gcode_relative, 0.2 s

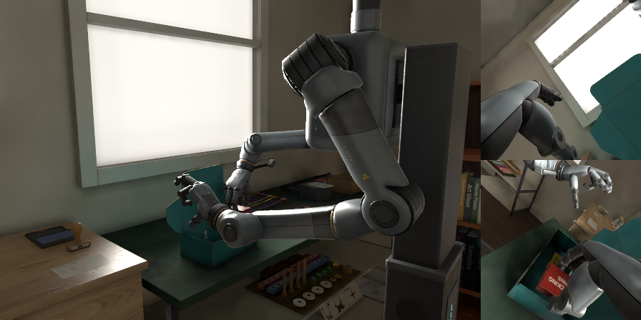R 504 -93 922, 0 0 -100, -5 100 0, 43, tips 17 15 123, 26 74 124, 6 74 124, -13 42 57. L 454 192 1015, 92 -7 -39, -39 4 -92, 96, tips 17 13 122, 29 -104 124, 6 -107 125, -13 -41 67. Base. Camera -291 869 1296, 63 -76 -16, -77 -63 0

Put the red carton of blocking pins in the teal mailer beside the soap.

T1 G91 G1 X3.3 Y23.9 Z-30.3 A0.0 B0.0 C0.0 S28.4
